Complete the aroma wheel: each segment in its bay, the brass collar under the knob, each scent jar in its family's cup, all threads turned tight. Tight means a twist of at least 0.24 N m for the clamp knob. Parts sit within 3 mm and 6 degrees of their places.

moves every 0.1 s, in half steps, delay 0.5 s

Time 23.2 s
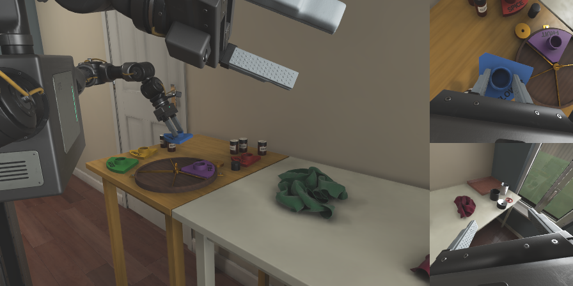C515 R524496321591538484502457410110e422454288 L461574556547587484468500405047e369511580

L485500456500540500500
L487500456500540500500
L485502458500540500500
L485502458500540500500
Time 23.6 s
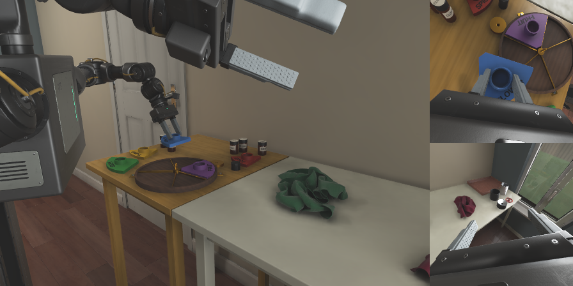C515 R524496321591538484502457410110e422454288 L458574546541587471442500419047e370510580

L483502456500540502500
L485502458500540502500
L483506456498540500500
L481512450498540500500
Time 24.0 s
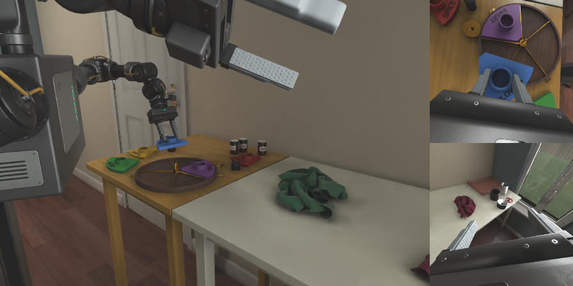C515 R524496321591538484502457410110e422454288 L455574537531587461421500439047e374507580

L479522444500538500500
L483536452500528500500e546494495
L488546466500514500500
L494538482
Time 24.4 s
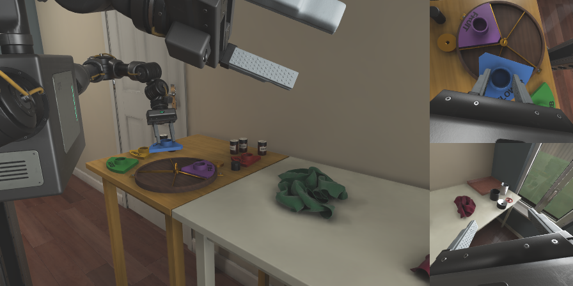C515 R524496321591538484502457410110e422454288 L452575528518587454407500464047e381505580

L498524494
L500512500500500500500
hold
L500502500
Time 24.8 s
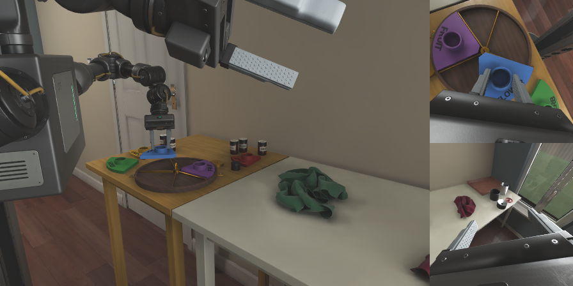C515 R524496321591538484502457410110e422454288 L448580518505587450401500489047e391503580

hold
hold
hold
L500502502
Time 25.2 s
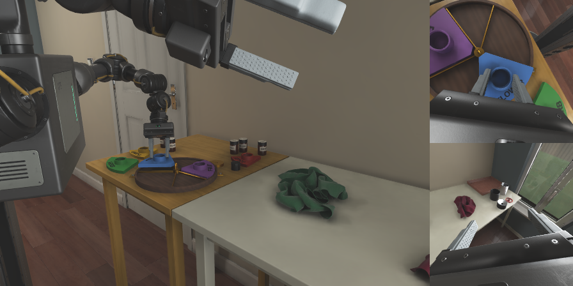C515 R524496321591538484502457410110e422454288 L447586515504587450400500491047e393505580

L500506504
L500508504
L500510502
L500512500
L500512500
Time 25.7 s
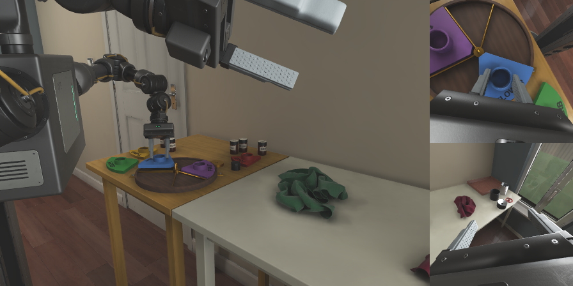C515 R524496321591538484502457410110e422454288 L447586515504587450400500491047e394505579

L500512500
L500510500
L500508500
hold
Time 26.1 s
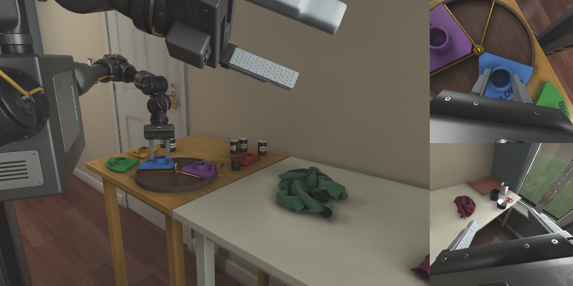C515 R524496321591538484502457410110e422454288 L448588516504587450400500491047e394506580

hold
L500502500500500500519
hold
hold
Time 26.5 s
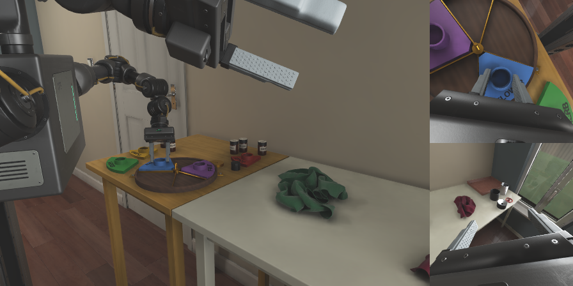C515 R524496321591538484502457410110e422454288 L448590516504587450400500491047e394507580

hold
hold
hold
L500496500
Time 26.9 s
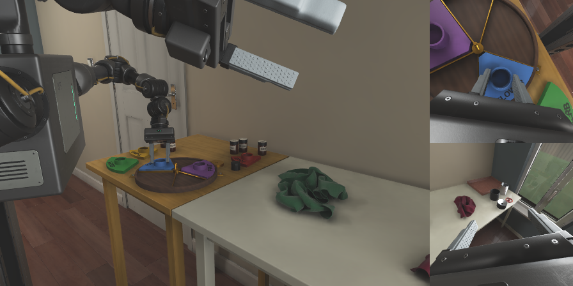C515 R524496321591538484502457410110e422454288 L448591516504587450400500491047e394507580

L500476506
L498450512
L498428518
L498416520
L498410522e470466500
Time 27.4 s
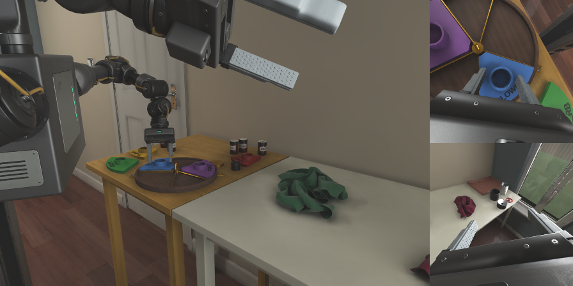C515 R524496321591538484502457410110e422454288 L448591516504587450400500491066e395507580

L498412522
L498424520
L498442514
L500468508
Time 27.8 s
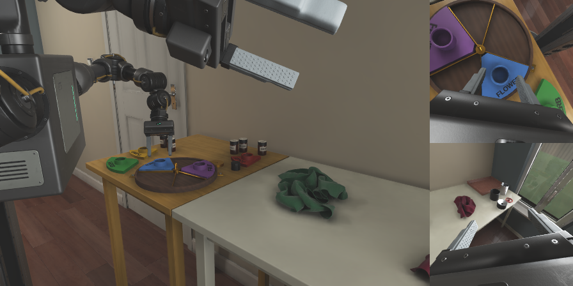C515 R524496321591538484502457410110e422454288 L447582518505587450400500491066e390504580

hold
hold
hold
hold
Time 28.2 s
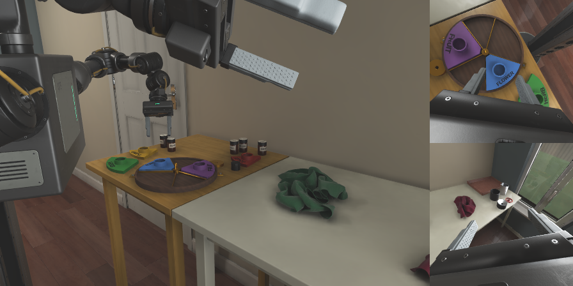C515 R524496321591538484502457410110e422454288 L447565523505587450400500491066e385499580

B500500503
B500500511
B500500523
R500500502 L498500502 B500500535
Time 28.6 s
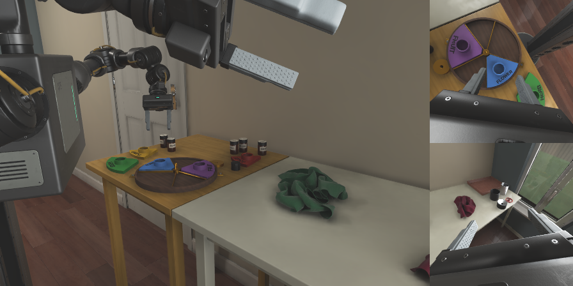C515 R524496321591538484502457410110e422454288 L447561524504587450400500491066e384498579

R500500504 B500500546
R500498504 B500500556
B500500565
R502500502 B500500570
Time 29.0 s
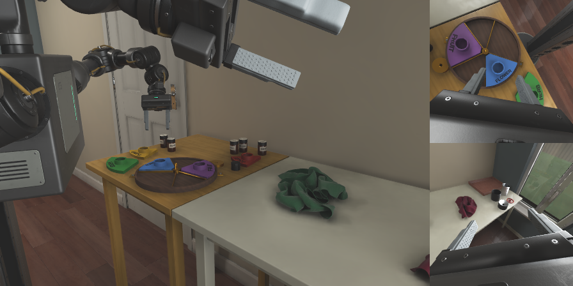C515 R526496324592538486504457410110e423454288 L445560525505587450401500489066e382497579

R500500502 L498500500 B500500575
B500500577
B500500579
B500500579
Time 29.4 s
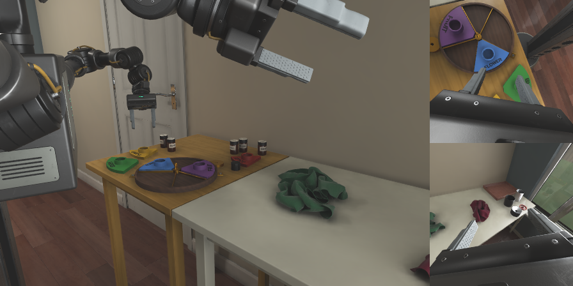C515 R539496347593538499517457411110e440454295 L428561533512587452403500475066e361498578

R500500500 B500500575
B500500570
B500500561
B500500554
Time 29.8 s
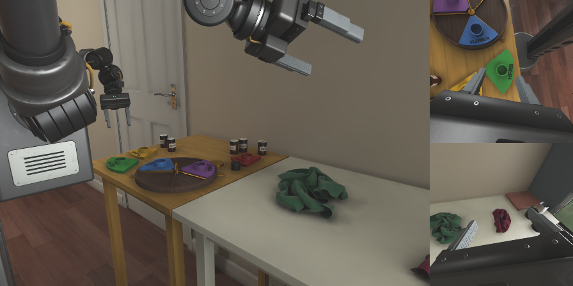C515 R551496384590538520536457417110e465453311 L401561541523587456411500454066e327498570

R500500498 B500500544
L502498500 B500500534
R500500496 B500500521
B500500509
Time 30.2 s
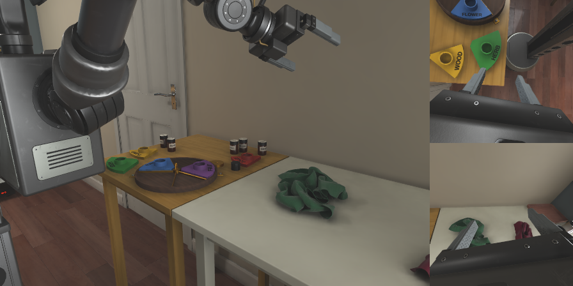C515 R554496421584538539553457427110e487453332 L374561542532587462423500436066e295498554

R502500496 L504500500
hold
hold
R500500500 L498500500
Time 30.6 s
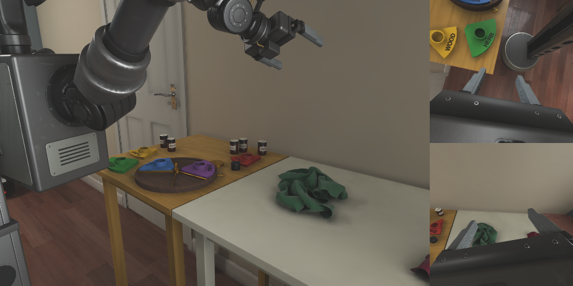C515 R553496442579538549562457434110e498453348 L360560540537587466432500427066e277498541

hold
hold
hold
L530512494500494500500
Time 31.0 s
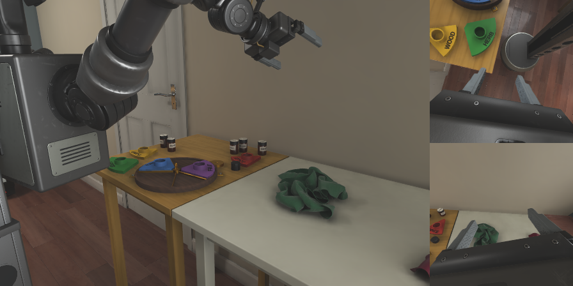C515 R553496443578538550562457435110e499454349 L359560540537587466432500426066e275497539

L560526489498486498500
L586540485498478498500
L600544485498470496500
L608546483498466494500
L608546483496464494500e575508545
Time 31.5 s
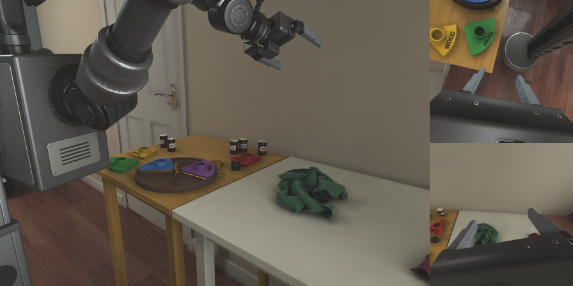C515 R553496443578538550562457435110e499454349 L359560540537587466432500426066e275498539

L606548483498464494500e587512545
L600550485498466494500e591520541
L582550485498474494500
L558544489500484496500
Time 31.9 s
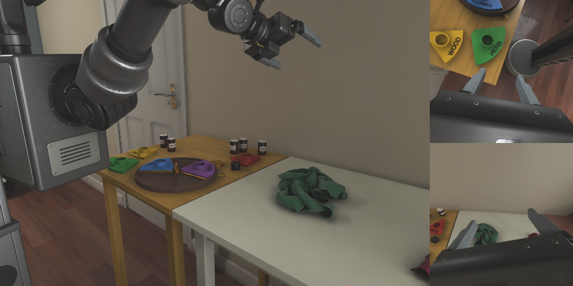C515 R553496443578538550562457435110e499454349 L375567538542586471443500418066e284498546

L530532494
L510522500
L500514502
L498508500
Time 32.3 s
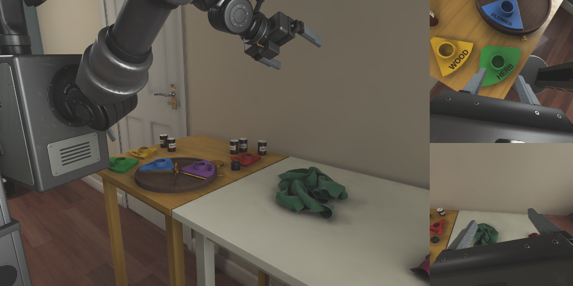C515 R553496443578538550562457435110e499454349 L396577534551584480464500407066e302500555

hold
hold
hold
L504512500
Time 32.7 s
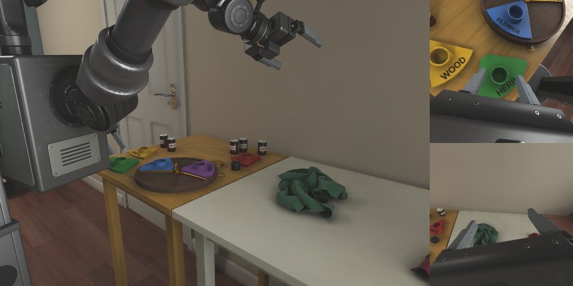C515 R553496443578538550562457435110e499454349 L404584533553583484471500404066e310505559

L508526498500498500500
L510532498
L510532498
L508526498
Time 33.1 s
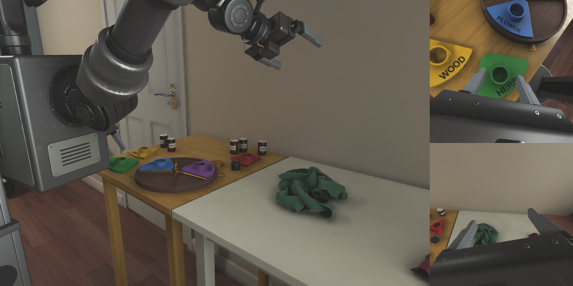C515 R553496443578538550562457435110e499454349 L404586533553583484471500404066e310506559

L504518498
L502508498
hold
L500500500
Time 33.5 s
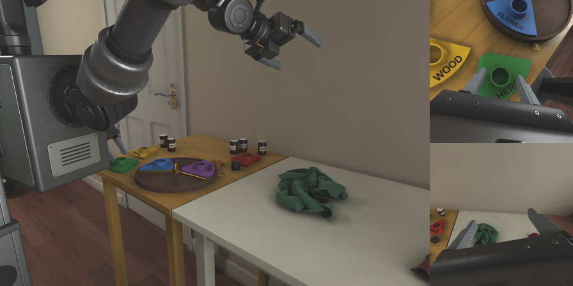C515 R553496443578538550562457435110e499454349 L405590533554583484472500404066e312509559

L500500500500500500477
hold
hold
hold
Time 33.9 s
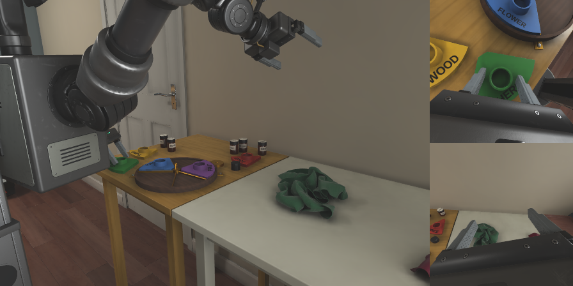C515 R553496443578538550562457435110e499454349 L406594533554583484472500404066e314512560

hold
hold
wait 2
L502468496e500470500
L510436490
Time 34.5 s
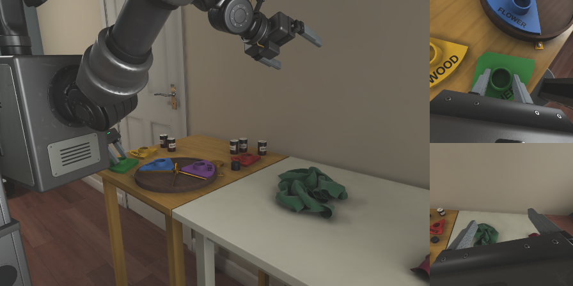C515 R553496443578538550562457435110e499454349 L406594533554583484472500404046e314512560

L530422472500496500500
L549430453500490500500
L567454437500488500500
L577482427500486500500e636468502
L585498421498486500500e656474492
L583504421500486500500e660478480
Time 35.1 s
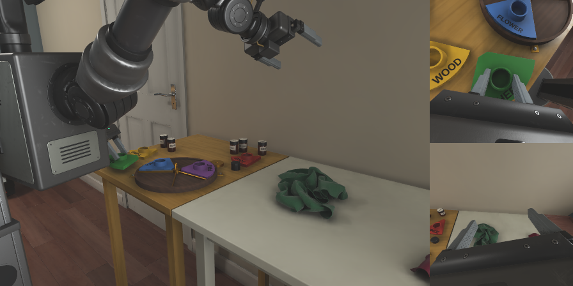C515 R553496443578538550562457435110e500453349 L407587532554583484472500404046e315507560

L581504421500486500500e658480466
L581508421500484500500e661480450
L583510421500484500500e657478434
L579512425500486500500e641486426
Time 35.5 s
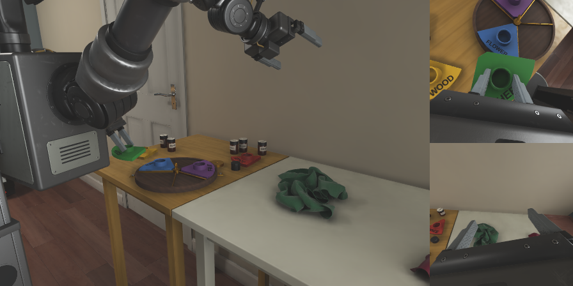C515 R553496443578538549562457435110e500453349 L420578520555583489479500402046e334498561

L563518439500490498500e607504437
L545524455e571516457
L520524478
L506518494500500500500
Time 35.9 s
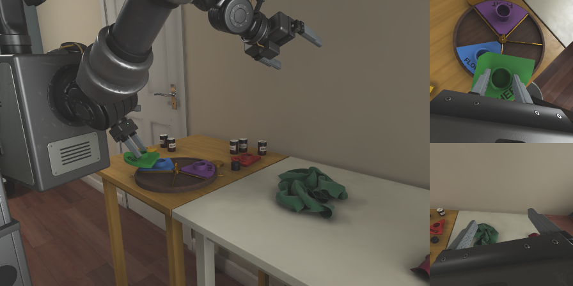C515 R553496443578538549562457435110e499454349 L437579504555583494490500401046e367494555

L500512502
L498508500
hold
hold
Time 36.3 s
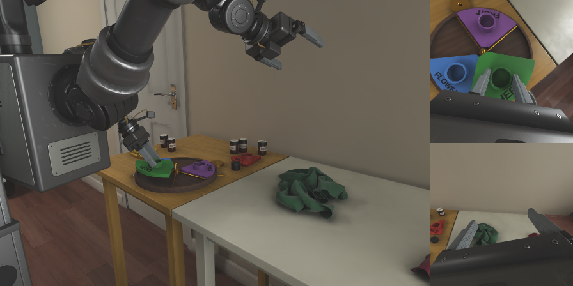C515 R553496442578538550562457435110e499454349 L451583491556583499497500400046e391493542

hold
hold
L500504500
L498508498
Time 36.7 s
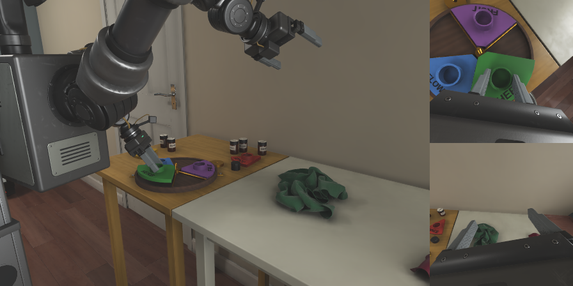C515 R553496443578538550562457435110e499454349 L452586490556583499497500400046e393496541

L498510498
L500510500
L500510502
L498512500
L498512500
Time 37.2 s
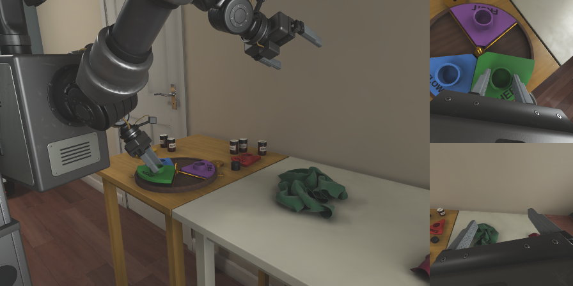C515 R553496443578538550562457435110e499454349 L451587490556583499497500400046e393497541

L500510500
L500506500
hold
hold
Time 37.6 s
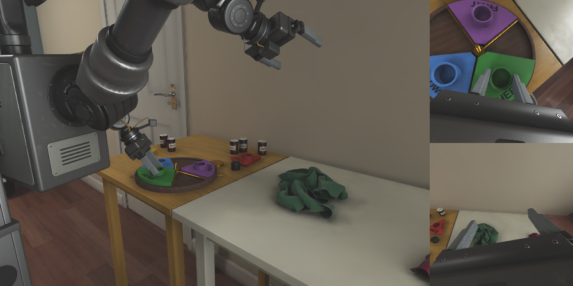C515 R553496443578538550562457435110e499454349 L451589490556583499497500400046e393499542

hold
L500502500500500500519
hold
hold
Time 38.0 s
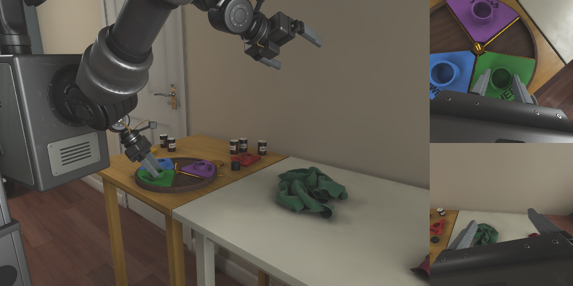C515 R553496443578538550562457435110e499454349 L451591490556583499497500400046e393501542

hold
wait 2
L494486506500498500500
L482462520500494500500
L475454538500486498500
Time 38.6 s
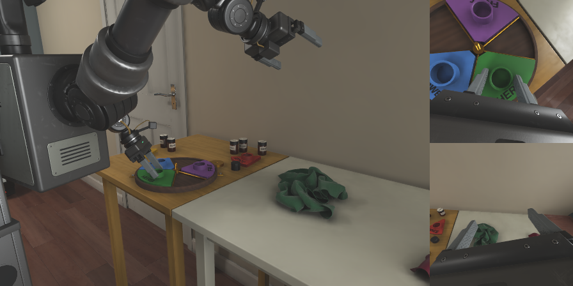C515 R553496443578538550562457435110e499454349 L451591490556583499497500400063e393501542

L473462550500474498500
L477478554500464500500
L481486554500460500500
L483492552500460500500e512460476
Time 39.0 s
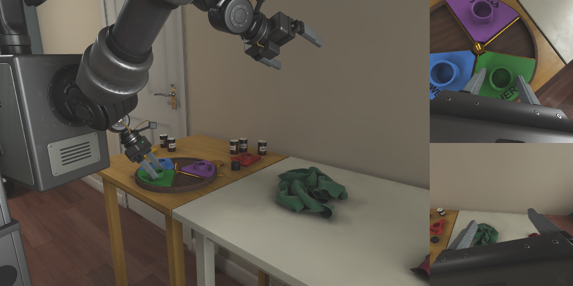C515 R553496443578538550562457435110e499454349 L451590490556583499498500400065e393500542

L485496552500460498500
L483498554502460498500
L481498554502460500500
L481498552500460500500
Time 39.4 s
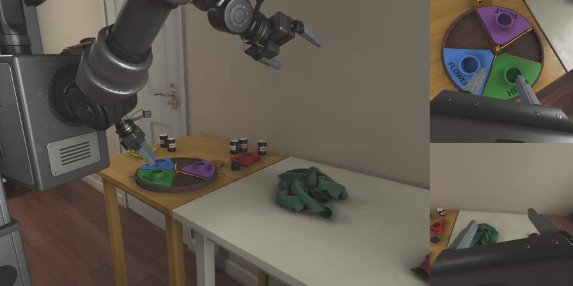C515 R552496443578538550562457435110e499454349 L446583499556583508514500401065e388491543

L483498550500460498500
L481498550502460500500
L481498552502460500500
L481498552502460500500
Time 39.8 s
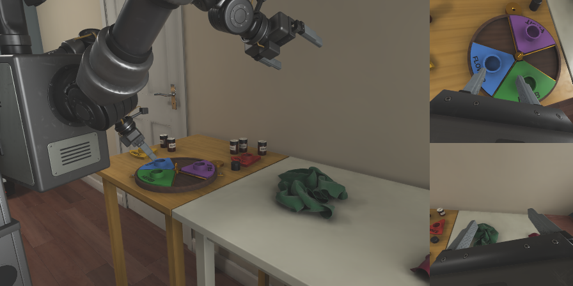C515 R553496443578538550562457435110e499454349 L443581510552582524542500409065e391484539

L481500550502460500500
L481498550502462500500
L479498550502462500500e504490492
L479498550500460500500
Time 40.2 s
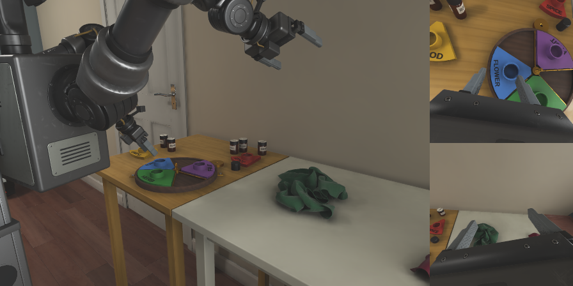C515 R553496443578538550562457435110e499454349 L439581521544582537565500424065e393481535

L479498548500460498500
L479498550502460498500
L479498550502462500500
L479498548502462500500
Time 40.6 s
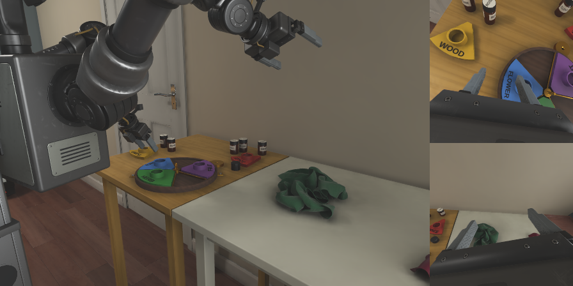C515 R553496443578538550562457435110e499454349 L435581531532581549584500446065e394479533

L477498548502460500500
L479498546502460500500
L479498546500460500500e506494492
L477500548500460500500e508490488
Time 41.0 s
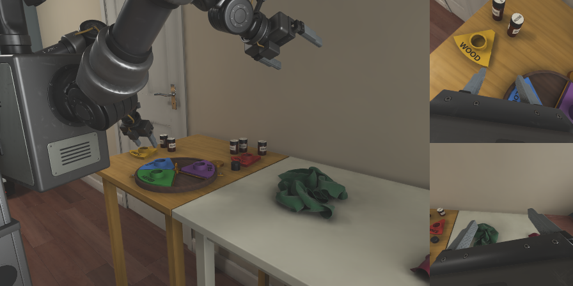C515 R553496443578538550562457435110e499454349 L431581541517581556596499472065e394479533

L477500550502462500500e504500496
L479508552502468500500e498516510
L479516552500478500500
L483522542500488500500
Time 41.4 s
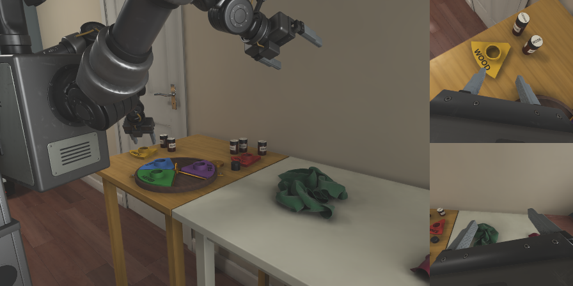C515 R553496443578538550562457435110e499454349 L426580551501580560600500499065e394480535

L492520520
L498514504
L500508498
hold
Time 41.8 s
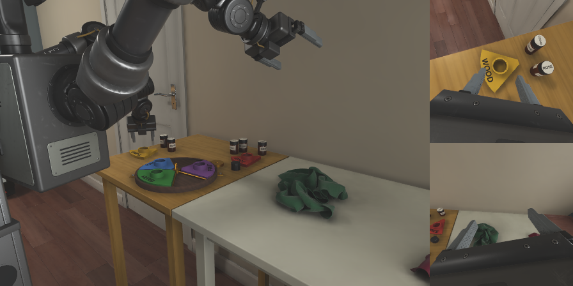C515 R553496443578538550562457435110e499454349 L422581561485580558597500526065e394481534

L500502500
hold
L500500500
hold
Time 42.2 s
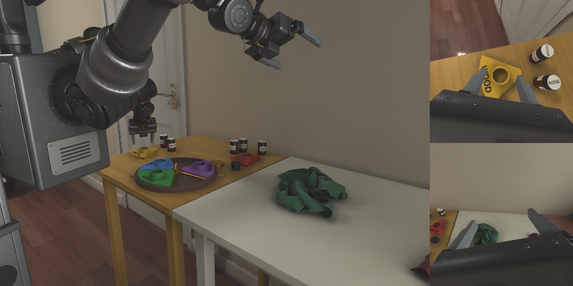C515 R553496443578538550562457435110e500454349 L420585567482580557595500531065e394484537

L500500500
L498512504500498500500
L498524510
L498532512
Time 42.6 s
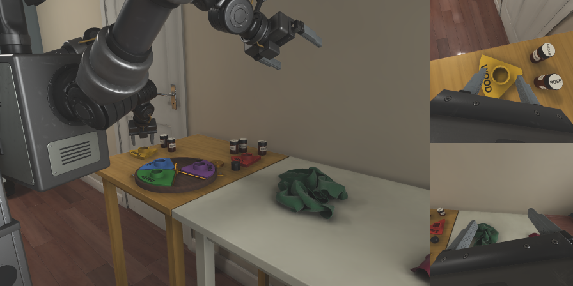C515 R553496443578538550562457435110e499454349 L420585567482580557595500531065e394485537

L498532510
L496526508
L496518506
L498508504
hold
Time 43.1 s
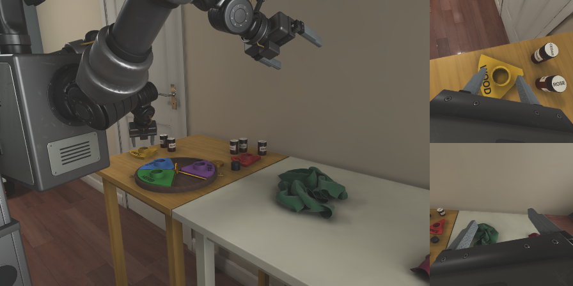C515 R553496443578538550562457435110e499454349 L420589568481580557595500532065e394487537

hold
L500500500500500500477
hold
hold
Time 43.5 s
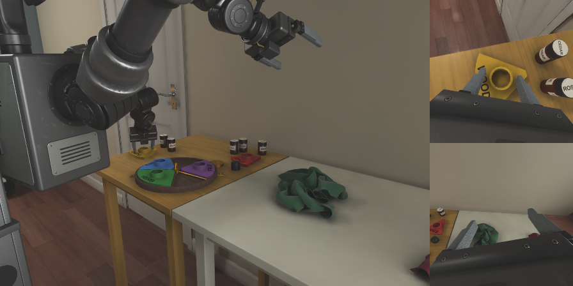C515 R553496443578538550562457435110e499454349 L419593569481580557595500532065e394492539

hold
hold
hold
hold
hold
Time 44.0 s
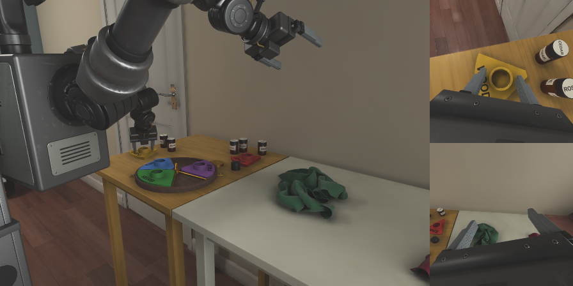C515 R553496443578538550562457435110e499454349 L419594570481580557595500532057e394492539

L512478490500506500500
L522458482500514500500
L530458478500524500500
L530476478500532500500e498468488
L530486480500538500500e494480496
L528490482500540500500e480494514
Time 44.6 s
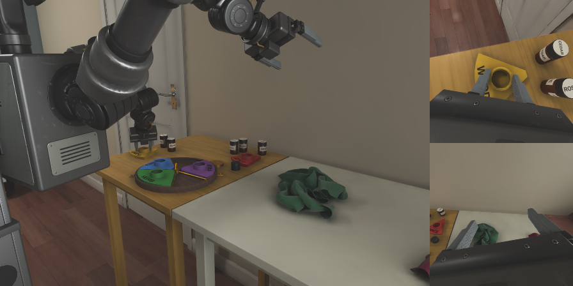C515 R553496443578538550562457435110e500454349 L419593569481580557595500531047e394492539

L528492482500540500500e476498520
L526496482500540500500e480500516
L528494480500540500500e474504522
L528494480500540500500e470510526
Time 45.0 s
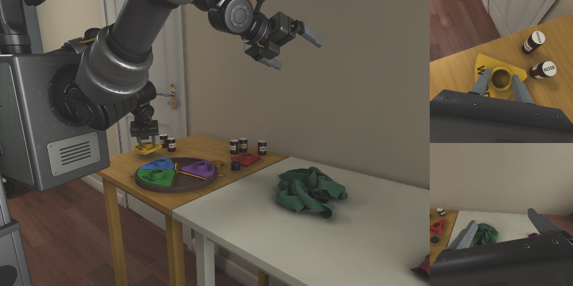C515 R553496443578538550562457435110e499454349 L425586565492580560599500513047e394485536

L528496480500540500500e466508528
L528498480500540500500e464520532
L526498480500538498500
L526496478500540498500
